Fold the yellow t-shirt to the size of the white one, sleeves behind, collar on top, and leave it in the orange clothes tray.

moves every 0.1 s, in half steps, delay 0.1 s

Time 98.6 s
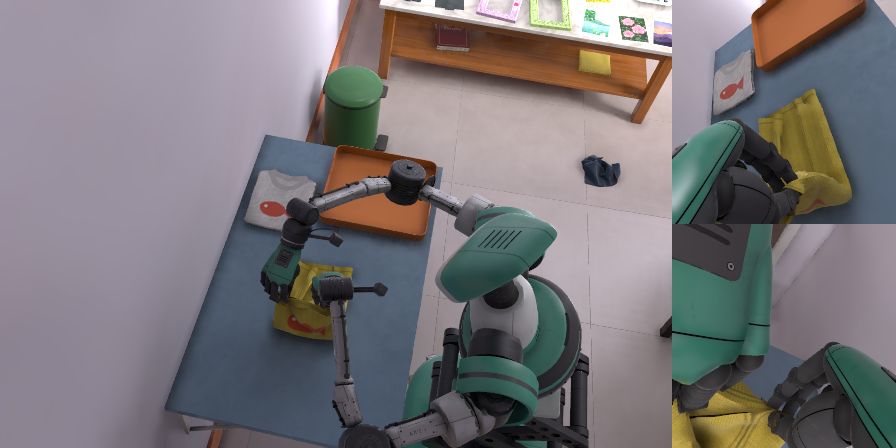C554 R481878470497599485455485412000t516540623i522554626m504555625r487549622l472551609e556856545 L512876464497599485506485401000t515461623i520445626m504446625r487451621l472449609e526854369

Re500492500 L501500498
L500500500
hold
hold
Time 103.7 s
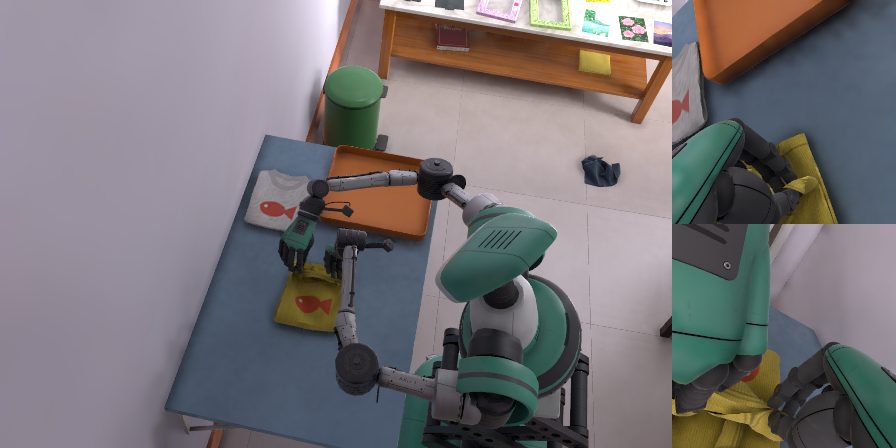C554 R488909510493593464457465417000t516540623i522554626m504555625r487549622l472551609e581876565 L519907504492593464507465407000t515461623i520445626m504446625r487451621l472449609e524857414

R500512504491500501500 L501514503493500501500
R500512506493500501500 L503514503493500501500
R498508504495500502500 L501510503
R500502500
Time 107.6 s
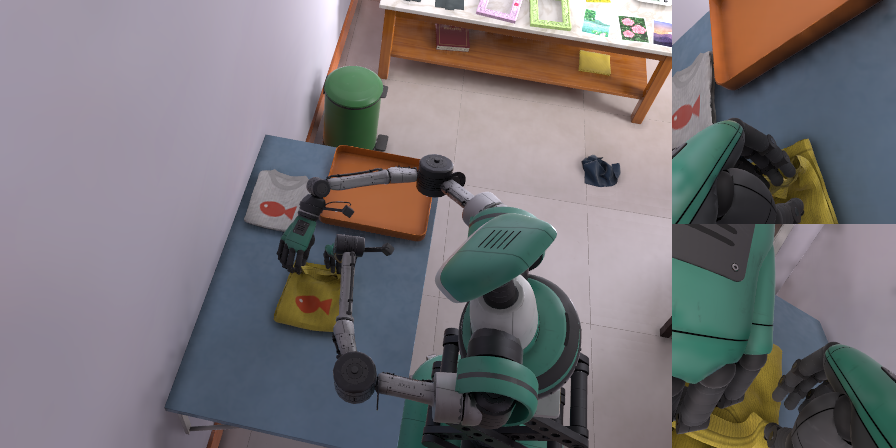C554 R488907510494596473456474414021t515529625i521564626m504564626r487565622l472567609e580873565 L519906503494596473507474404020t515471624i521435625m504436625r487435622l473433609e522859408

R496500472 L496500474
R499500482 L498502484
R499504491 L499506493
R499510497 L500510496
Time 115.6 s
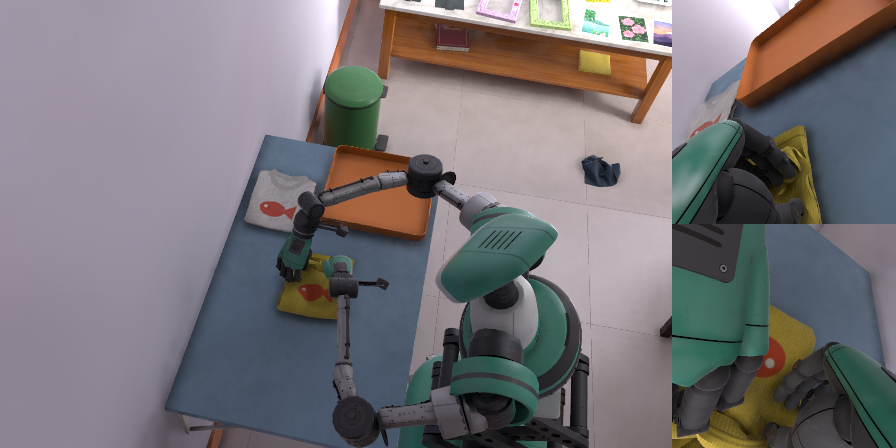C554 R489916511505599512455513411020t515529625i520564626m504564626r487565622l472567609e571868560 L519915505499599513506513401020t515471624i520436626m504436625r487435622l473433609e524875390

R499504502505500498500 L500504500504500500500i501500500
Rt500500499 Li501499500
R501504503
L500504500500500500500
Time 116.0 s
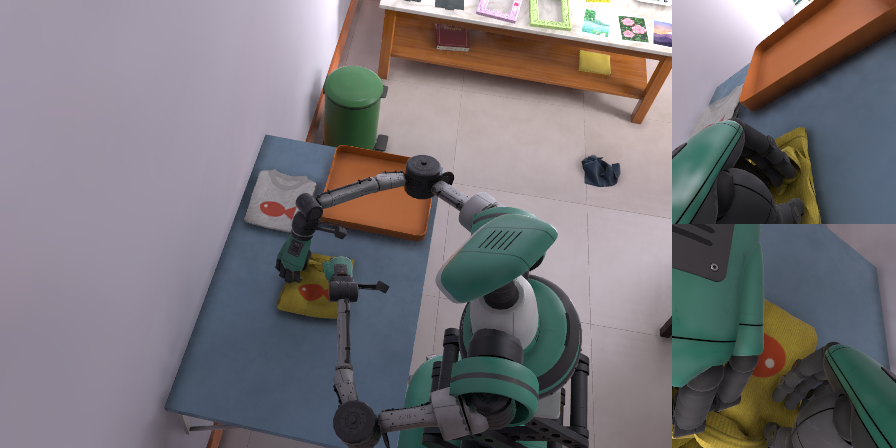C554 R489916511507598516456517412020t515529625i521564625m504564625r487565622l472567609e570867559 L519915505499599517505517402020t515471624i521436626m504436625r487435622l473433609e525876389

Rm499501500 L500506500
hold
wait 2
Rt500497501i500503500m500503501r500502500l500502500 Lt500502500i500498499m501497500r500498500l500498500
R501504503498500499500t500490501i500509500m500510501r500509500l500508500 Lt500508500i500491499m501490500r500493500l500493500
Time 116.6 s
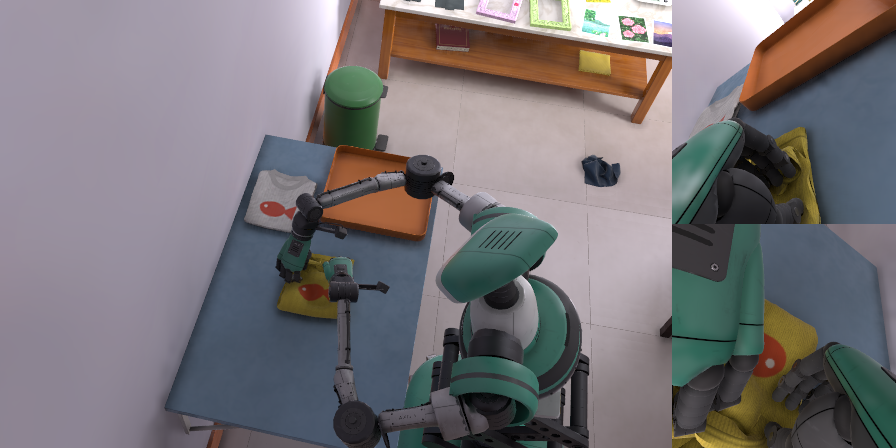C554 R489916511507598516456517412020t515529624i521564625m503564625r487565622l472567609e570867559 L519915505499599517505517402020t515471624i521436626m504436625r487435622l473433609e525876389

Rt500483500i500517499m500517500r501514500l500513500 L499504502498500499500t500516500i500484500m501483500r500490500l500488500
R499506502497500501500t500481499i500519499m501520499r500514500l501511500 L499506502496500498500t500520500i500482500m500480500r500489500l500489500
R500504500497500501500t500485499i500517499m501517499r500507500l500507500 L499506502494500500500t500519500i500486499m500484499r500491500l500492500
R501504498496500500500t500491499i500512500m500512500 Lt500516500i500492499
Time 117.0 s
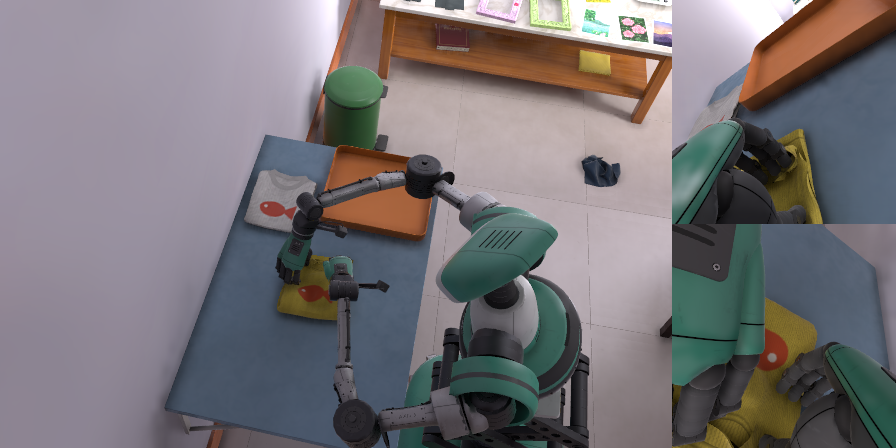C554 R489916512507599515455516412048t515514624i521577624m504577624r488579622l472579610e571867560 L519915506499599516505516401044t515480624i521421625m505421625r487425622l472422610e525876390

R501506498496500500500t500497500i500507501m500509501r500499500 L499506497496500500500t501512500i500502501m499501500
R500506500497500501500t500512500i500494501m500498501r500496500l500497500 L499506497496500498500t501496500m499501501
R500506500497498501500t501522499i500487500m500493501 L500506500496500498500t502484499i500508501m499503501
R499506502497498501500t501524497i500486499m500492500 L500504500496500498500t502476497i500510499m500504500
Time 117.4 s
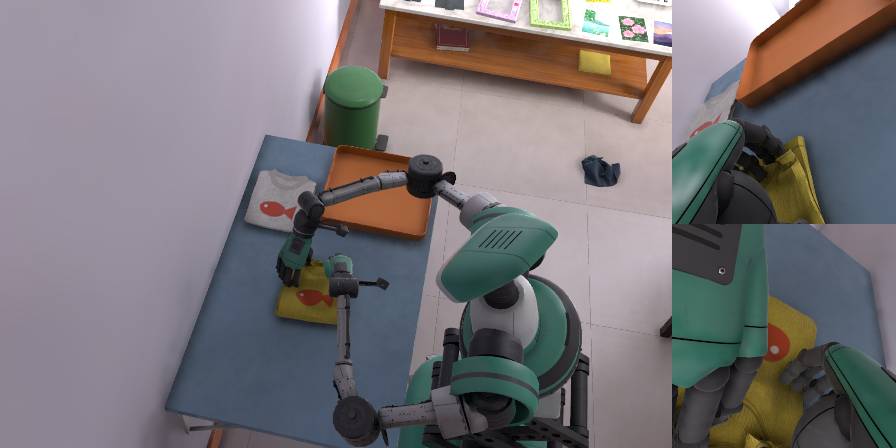C554 R489916511505599512455513412061t515509624i521584625m504586624r488579622l472581610e572868561 L519915505499599513506513401059t514489624i521416625m504414625r487420622l472418610e524875391

R501504503497500501500t501517497i500489499m500493500r500497500l500498500 Lt502478497i500509499m500505500
Rt500507499i500493500m500494500r500495500l500495500 L499502502498500499500i500507499m500505499r500503500l500503500
R501502503t500499501i500496500r500494500l500494500 L499502502t500497500m500505500r500505500l500506500
Rt499496502m500497501r500495500l500494500 L500502500t500502501i500502500r500506500l500506500
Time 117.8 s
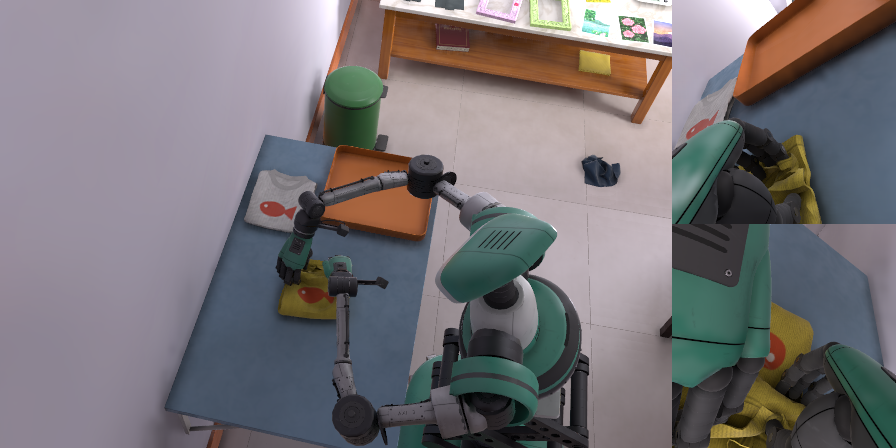C554 R489916511504599510456510411027t516532622i521571624m504576624r488575622l472577610e572868561 L519916505500599510506510401029t516466621i521425625m504419625r487421622l472419610e524875392

Rr500495500l500495500 Lt500504501
Rt499497501i500499501 Lt500504501r500503500l500502500
Ri500500501r500497500 Lt500504501i500500501l500502500
Rt500498500m500499500l501498500 Lt500504501i500499500
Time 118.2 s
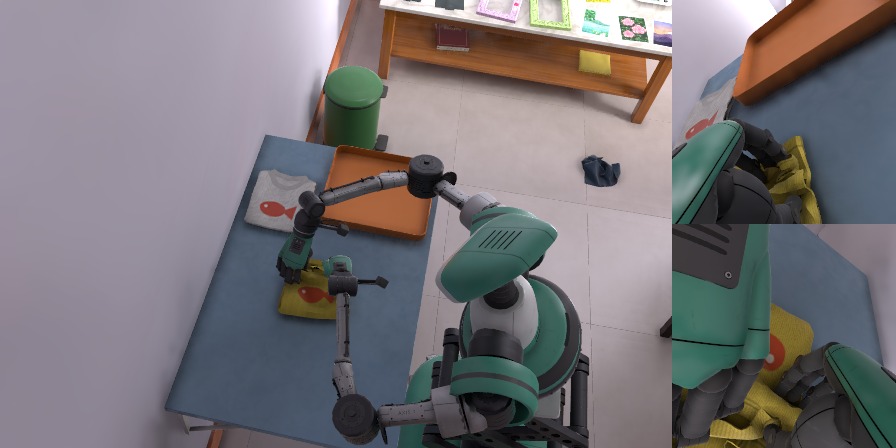C554 R489916511504599510456511411030t516527624i521569625m504574625r488568622l472570610e572868561 L519916505500599510506510401030t515469622i521427625m504422625r487426622l472425610e524874392

Rm500498500r500498500 Lt500504501i500499500
hold
Lt500503501r500501500
Rt500499500m500500501r500501500 Lt500504501i500499500m500499500
R499502502498500499500t499492501i500508501m500507501r500509501l499508501 L500500500497500501500t500511502i500494501m500495501r500494500l500494500
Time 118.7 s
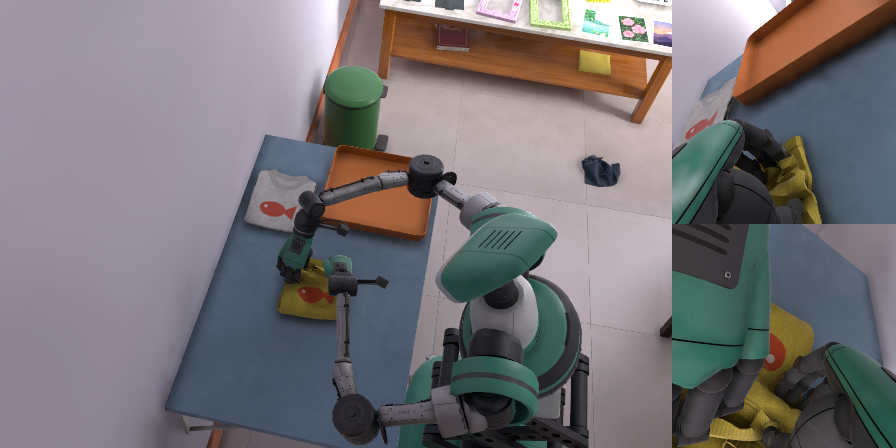C554 R489916511504599510456510411031t516525624i521569625m504573625r488566622l473568610e572868561 L519916505500599510505510401033t515471623i521425625m504422625r487427622l472426610e524874392

R501502503496500500500t499480502i500520501m500517501r500522501l499519500 L501500503496500500500t500523502i500484501m500487501r500484501l500485499
R501502503t500475501i500525500m500520501r500527500l498526497 L501500503496500500500t500529501i500480500m500484500r500478500l501481498
R501502503496500500500t500481499i500522498m500519499l501518496 L501500503496498500500t501525499m500488499l500484496
Ri500516498m499515499r500510498 Lt502520497r500491499
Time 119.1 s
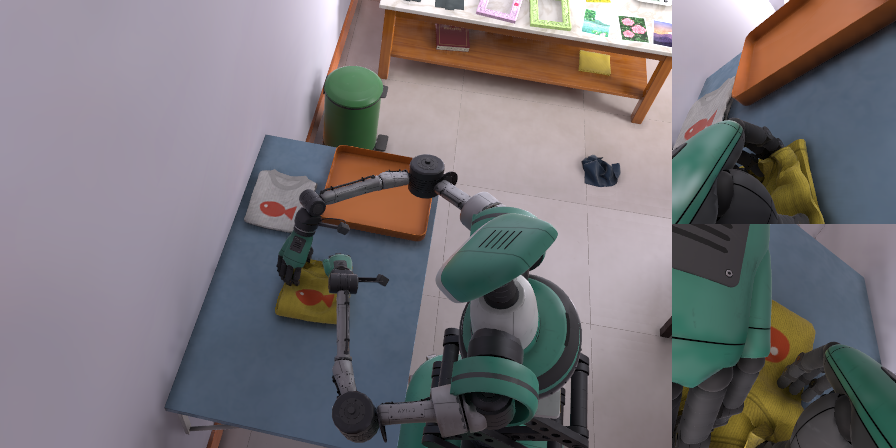C554 R489916512504600508455508411065t515507626i521586627m504587626r487587623l471587610e573869561 L519915506499600508505508400065t514489626i521410626m504409626r487412623l472411609e524874393

Ri500511498m499511498r500504499l501504498 L500502500498500499500t502514498l500497499
R500502500500502500500m499507499l500502499 Lt502509498m500499500
Ri500503499 L501500503t503504499l500499500
R499500502499500502500i499500500m499501500 L501500503500500500500t503501500
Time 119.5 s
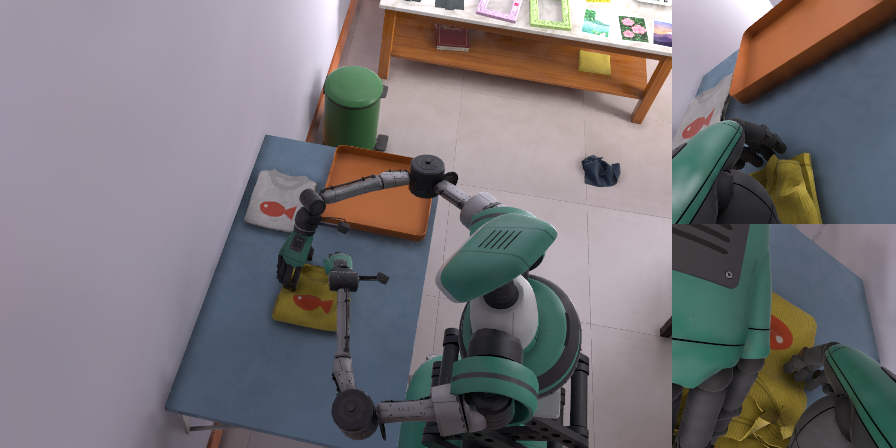C554 R490916512504600506455507411090t515497624i521602624m504602624r487597622l473596607e574869562 L519915506500600506506506400091t514509623i521404625m504404625r487403622l472403606e524873394

R499500502i499498501m499499501 L499500502498500499500t502499500
R499502502498500499500i500497501m500498501 Lt502497501
Ri500496501m500497501 Lt502496501
R501500503500500500500m500497501 L502500501499500502500t501496501
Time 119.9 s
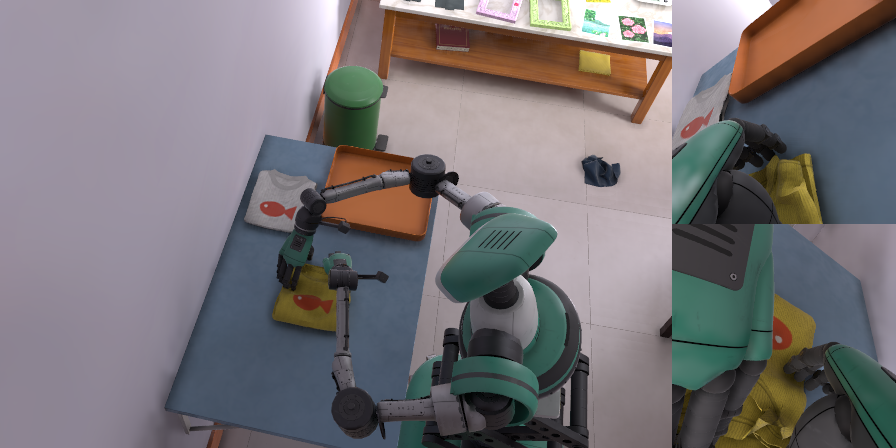C554 R489916512503600505455506411089t515497624i521601625m504601625r487597622l473596607e574869562 L519915506500600505506505400091t515509623i521403625m504403625r487403622l472403606e524873395

R501500503499500502500i500496500m500496500 L503500503t501495501
Ri500497500m500497500 L503500503498500499500t501495501
R501502503i500497500m500497500
Lt501496501
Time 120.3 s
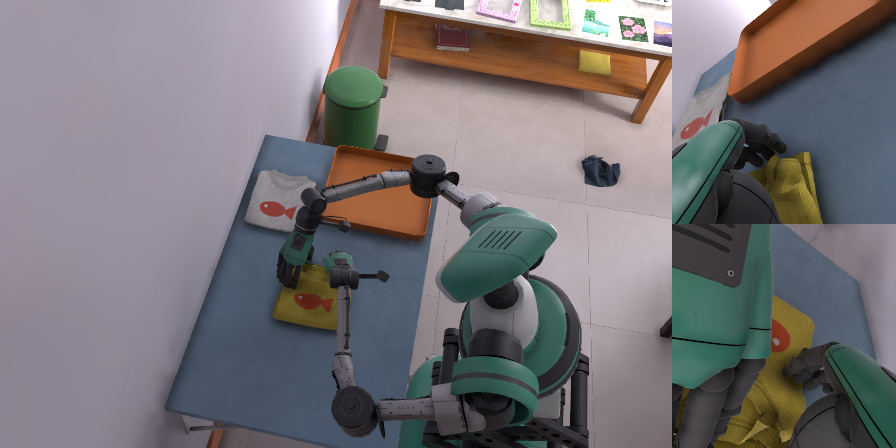C554 R489916512502600504455504411086t515497624i521597625m504598625r487597622l472596607e575870562 L520915506500600504506504400087t516505624i521403625m504403625r487403622l472403606e523873396

R502500501500500500500 L499500502t500497501
Ri500499501
Lt500498500
Rm499499501
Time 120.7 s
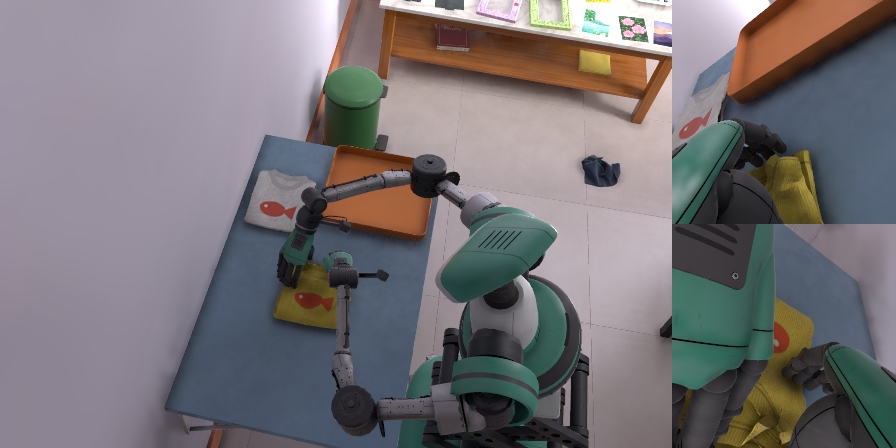C554 R490916513502600504455504411085t515497624i521596625m504597625r487597622l472596606e575870563 L520915507500600504506504400085t516503625i521403625m504403625r487403622l472403606e523872396

hold
Ri501500500 Lt500499500
hold
Rm500499500 L500502500
Lt499500500
Ri500501500
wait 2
R499488502498500499500i500500499 L500486500497500501500
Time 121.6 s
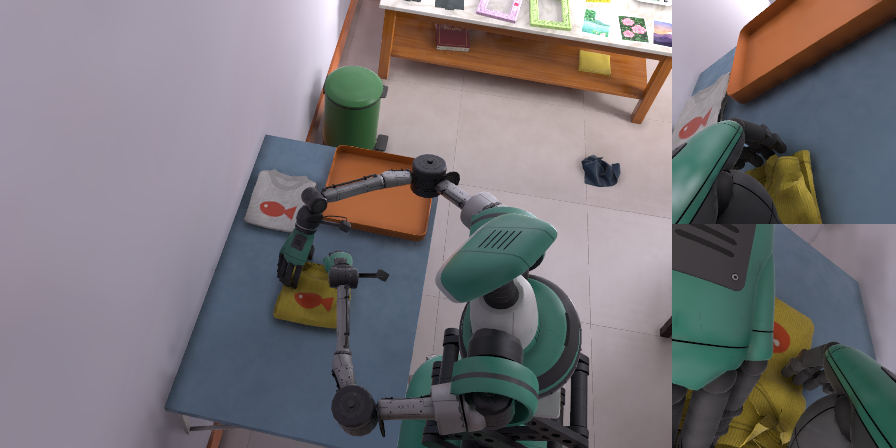C554 R490916513502600503455504411085t515497624i521597626m504597626r487597622l472596606e575870563 L520915507500600504506504400085t515503624i521403625m504403625r487403622l472403606e523873396

R499474502497500501500 L500474500
R499466502m500499499 L501468503
R502470501499502502500m500500499 L501470503498498499500t500501500
R501476503m500501500 L501474503
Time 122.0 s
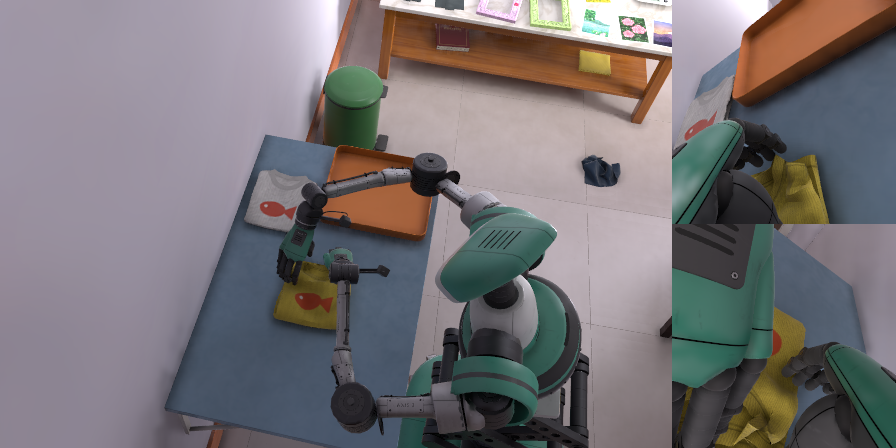C554 R489911513501600502455503411084t515497624i521597625m504596625r487597622l472596606e575869563 L519911507499600502506502400084t515503624i521403625m504403625r487403622l472403606e523871397

R500482504497500501500 L501482503
R500486504 L500486504
R500490504 L500488506497500501500
R501492507i500500501 L501490509
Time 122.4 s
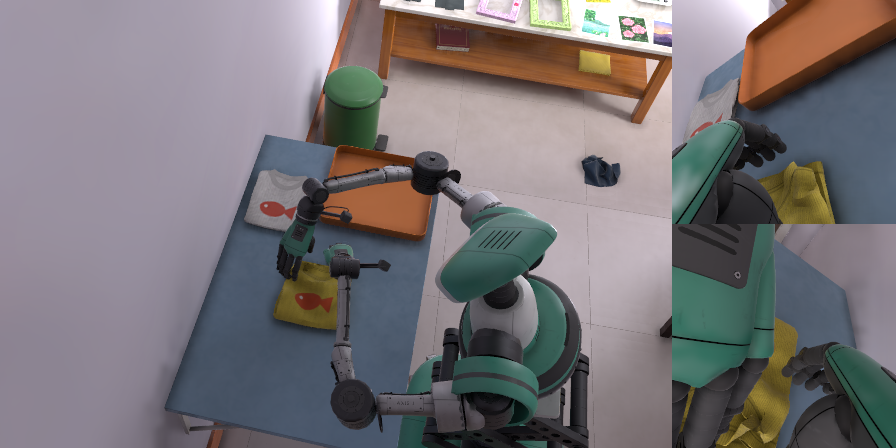C554 R490908514501600501455501411085t515497624i521597625m504597625r487597622l472596606e576868564 L519907508500600501507501400085t515504624i521403625m504403625r487403622l472403606e523869398

R501492509497500501500 L502492510
R500494511 L502494512
R501496509 L502496512498500499500
R501498507 L500498506
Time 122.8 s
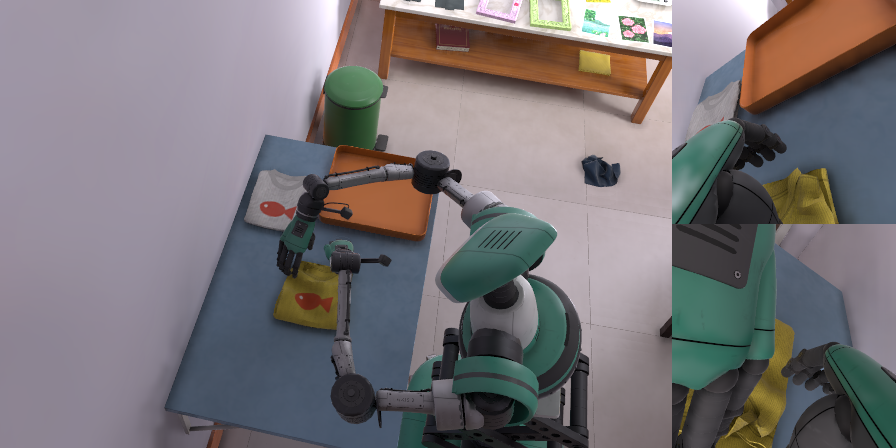C554 R489906515500600500455500411085t515497624i521597626m504597625r487597622l472596606e576867564 L520905510499600500507500400085t515504624i521403625m504403625r487403622l472403606e523867401

R501500503
hold
hold
R501500498t500504501i500499500m500497500r500497500l500497501 L501500498t500497500i500503500m500503500r500502500l500503501
R500502496t500510501i500493500m500492500r500492500l500492503 L502502496t500492500i500508500m500509500r500507500l500507503
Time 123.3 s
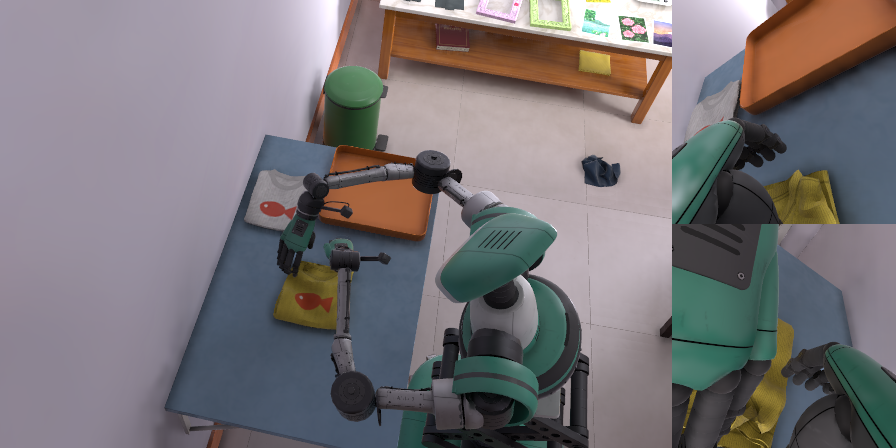C554 R490906516500600500455500411085t515497624i521597626m504597625r487597622l472596606e577867564 L519905510500600499507499400085t515504624i521403625m504403625r487403622l472403606e523867402

R500504496t500512500i500490500m500488500r500488500l500488502 L502506494t500488500i500512500m500512500r500511500l500511503
R500506496t500509500i500490500m500488500r500488500l500495500 L500508494t500489500i500512500m500512500r500511500l500511501
R502508494t500509500i500490500m500490500r500490500l500498499 L500508494t500489500i500510500m500506500r500511500l500504500
R502508494t500502500i500492500m500495500r500495500l500497500 L499508493500502500500t500497500i500505500m500505500r500505500l500503499
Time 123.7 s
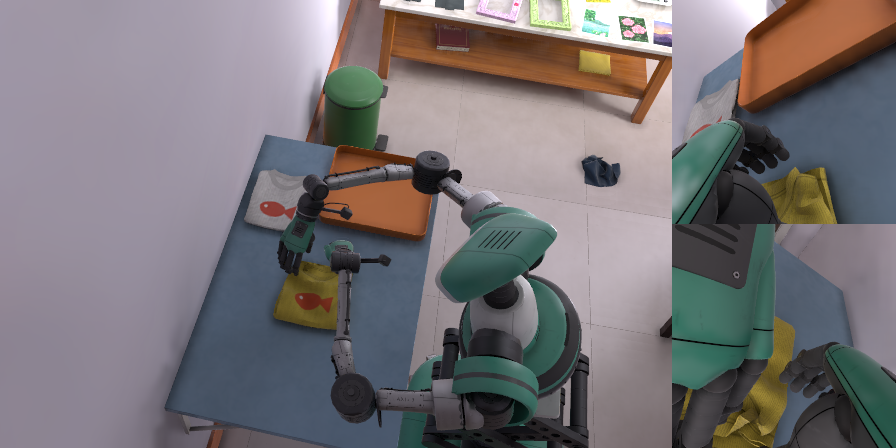C554 R489907515500600500455500411062t515509625i521587626m504585625r487585622l473584610e576868564 L520906509500600499507499400061t515492624i521416625m504415625r487414622l473416610e523868401

R500506494t500502500i500496500m500497500r500497500 L499508491t500497500i500503500m500504500r500504500l500502500
R500506494t500502500i500498500 L501508492t501500500m500501500
R500508494t500499500 L501508492503500499500t501492500i500505500m500501500
R502508496t500505499i500496499m500498499 L500506494t500500499i500501500
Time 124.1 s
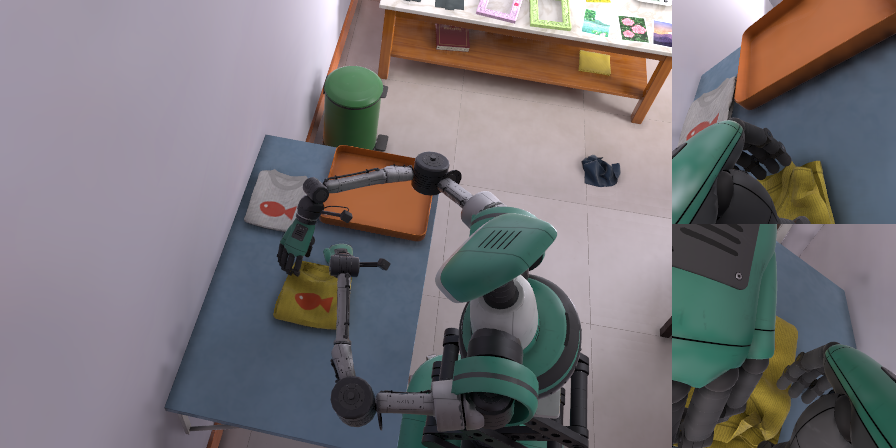C554 R490909514500600500455500411052t515513625i521579626m504579626r487580622l473581610e576868564 L520908508500600499506499400051t515487625i521422625m504421625r487421622l473419609e523869400

R500506496t500502500i500499500m500499500 L499506493500500500500t500493499i500503499m500504499
R500506496t500505500i500498500m500499500 L500506494t499501500i500498500m500501500
R500504496t500499500i500501500m500501500 L500506494
R502504496t500499500 L502504496
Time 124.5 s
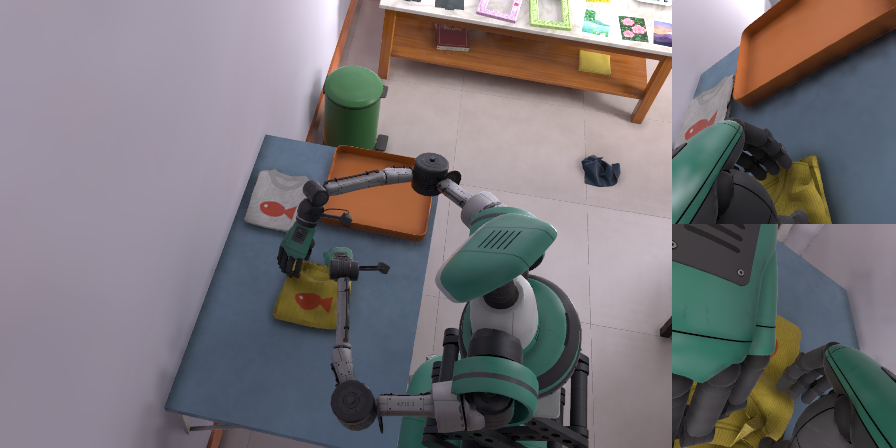C554 R490911513500600500455500411047t515516625i521577626m504578625r487579622l473581610e576869563 L519910506500600500506500400043t515482624i521424625m504423625r487421622l473419609e523870398

L501502498i500499500
Ri500501500 Lt500501500
hold
hold
R500506500 L501506498
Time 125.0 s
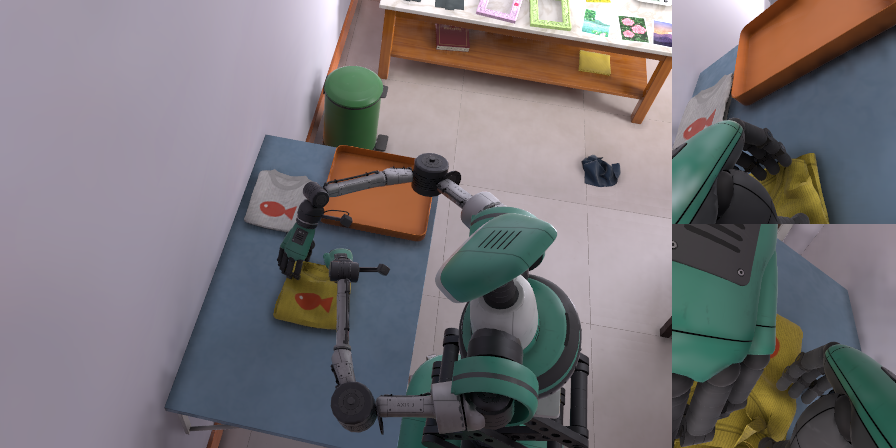C554 R490911513500600500455500411048t515515625i521578625m504579625r487579622l473581610e576869563 L520910506500600500506500400048t515485624i521422625m504422625r487421622l473419609e523870397

R500510500502500501500 L501512498e499498497
R500514500e502498501 L501514498
R502514501 L500512500
R502512501 L500512500
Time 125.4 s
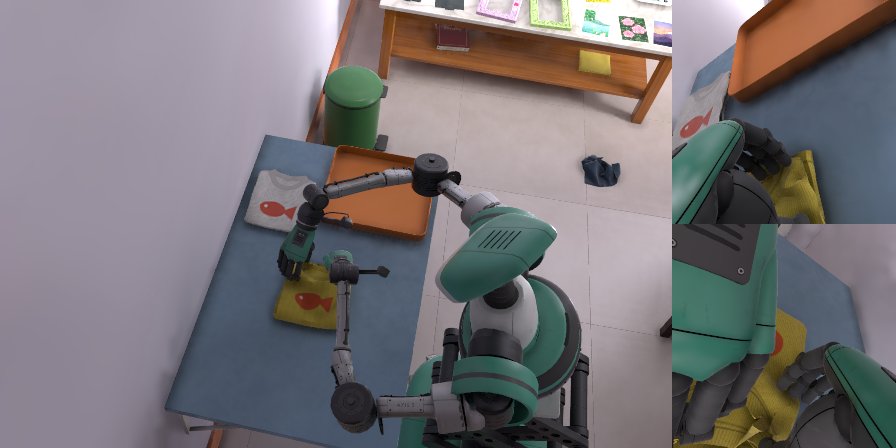C554 R490914513500600501455501411048t515515625i521578625m504579625r487579622l473581610e576870563 L520913506500600500506500400048t515485624i521422625m504422625r487421622l473419609e523870397

R502514501 L500512500
R500508500 L500508500
hold
hold
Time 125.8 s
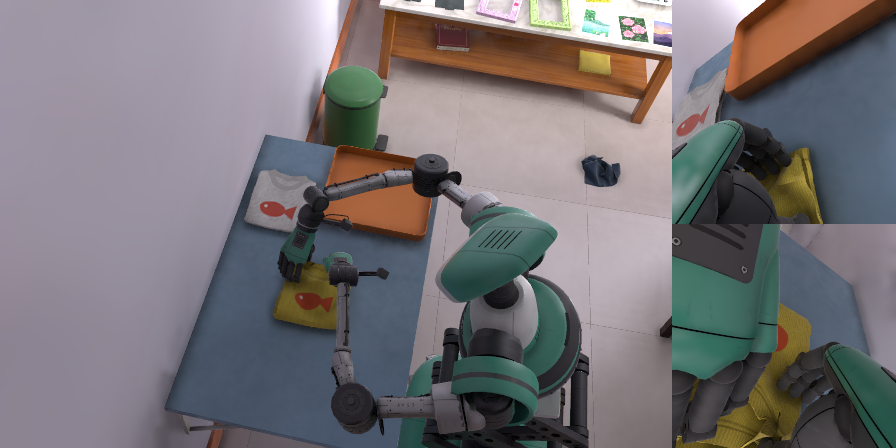C554 R490916513500600501455500411048t515515625i521578625m504578625r487579622l473581610e577870563 L519915506500600500506500400048t515485624i521422625m504422625r487421622l473419609e523871397

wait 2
R500502500 L500502500
R500506500 L500504500
R500508500 L501508498
R500508500 L501508498
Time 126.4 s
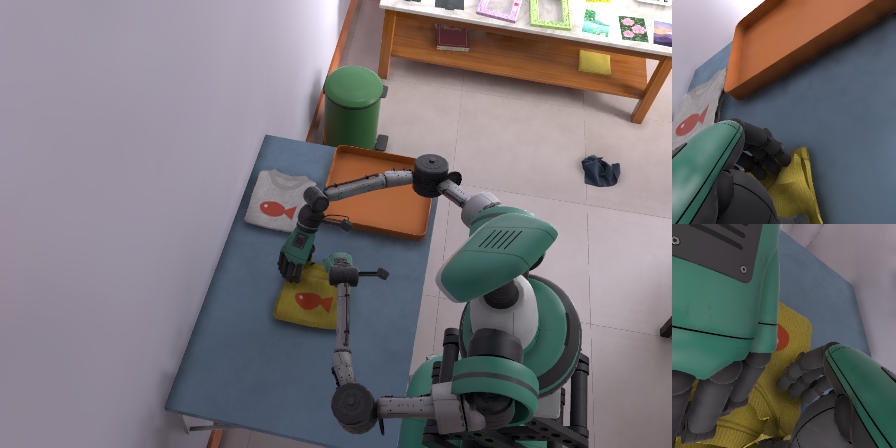C554 R490916513500600501455500411048t515515625i521578625m504578625r487579622l473581610e577870563 L520915506500600500506500400048t515485624i521422625m504422625r487421622l473419609e523871397

R500508500 L500508500t501500500
L500508500
R500506500m501500501
R500508500 L499508497t500501500
hold
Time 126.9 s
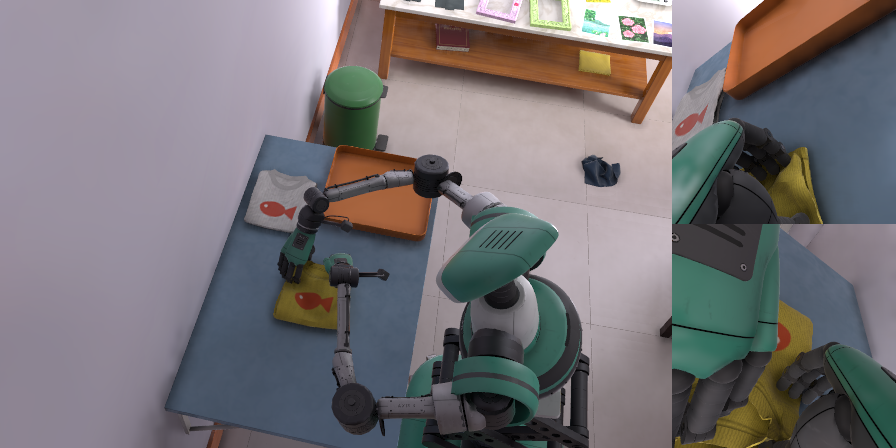C554 R490917513499600500455500411048t515515625i521578625m504578625r487579622l473581610e577871563 L520916506500600500506500400047t515484624i521422625m504422625r487421622l473419609e523872397

Rm500501501 Lm500499501
L500508500
R500508500
L498510499
Ri500502501 Lt501501501i499499500
Rm500502501
Ri500502500m500502500
Lt500501500
Rm500502500 Lm501498500
Li501500500
Ri499503500m500502501 Lm500498501
R500508500497500501500 L501508498498500499500
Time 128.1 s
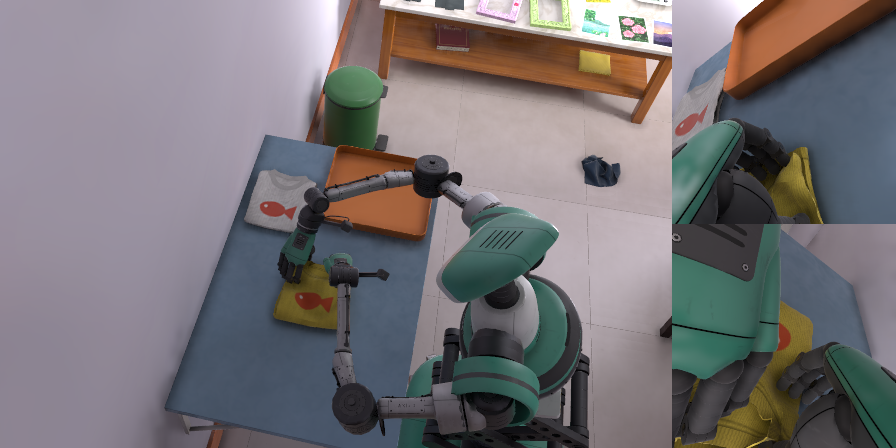C554 R490917513499600500455500411048t515515625i521578625m504578625r487579622l473581610e577871563 L520916506500600500506500400048t515485624i521422625m505422625r487421622l473419609e523872397

R502508501495500502500 L500508500496500498500m500498501
R501508503495500502500 L500510500494500498500
R499508502496500500500
Ri501501501m501502501 L501508498
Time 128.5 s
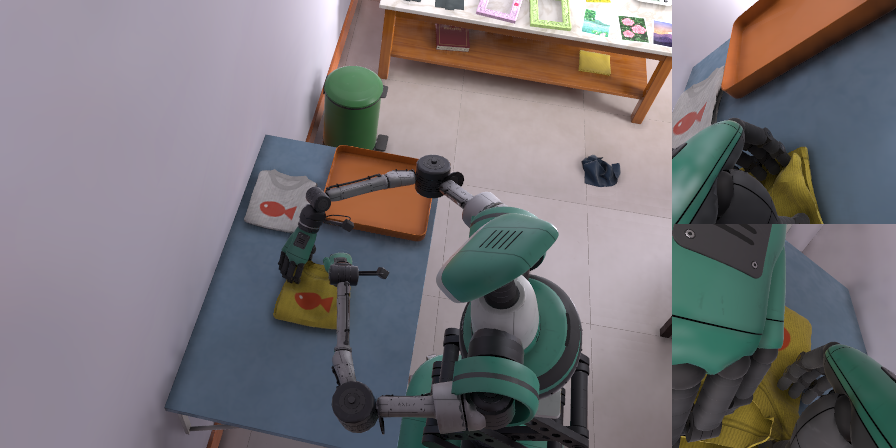C554 R490917513497600496455496411049t515515625i520579625m504579625r487579622l473581610e578872564 L520916506500600498506498400048t515485624i521421625m504422625r487421622l473419609e523871398

hold
R500508500 Lm500498501
Ri500501500
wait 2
Rt500502500i500498500m500499500r500498500 Lt500499500i500502500m500500501r500502500l500501500
R501510498t500508500i500492500m499493500r500493500l500494500 Lt500493500i500507500m500507500r500508500l500506500
Rt500509500i500491500m499491500r500491500 Lt500488500i500512500m500512500r500512500l500511500
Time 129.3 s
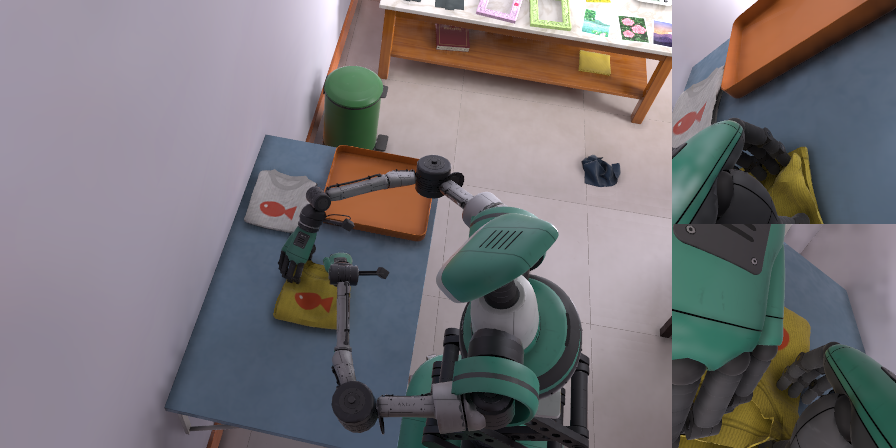C554 R490917513497600495455495411048t515516625i521579626m504578625r487579622l473581610e578872564 L520916506500600498506498400048t515484624i521422625m504422625r487422622l473419609e523871398

Rt500508498i500495499m500497499r500494500l500494500 Lt500493499i500503500m500502500r500504499l500505500
Rt501516496i500490498m500495499r500495500l500494500 L500510500t501483496i500507498m500503499r500504499l500505500
Rt502522494i500487497m501493499r500496500l500494500 Lt502475493i499512497m500506498r500503500l500504500
L500508500t502479494r500504500
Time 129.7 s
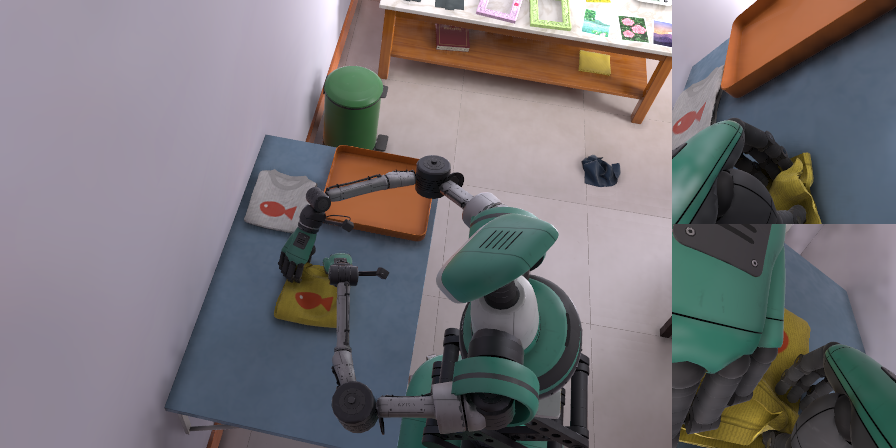C554 R490918512497600495455494411030t515527623i521572625m504572624r487570622l473573610e578872564 L520916505500600498506498400031t515475624i521430625m504429624r487430621l472428609e523871398

Rt501511497i499490498m500495499r500496500l500496500 Lt502487496r500503500l500503500
Rt500508497i499492498m500495499r500496500l500496500 Lt502490497i500508498m500505500r500503500l500503500
Rt500507498m500495499r500496500l500496500 L501508498r500503500l500503500
R499510502t500505499i500494499m500496500 Lt502492498
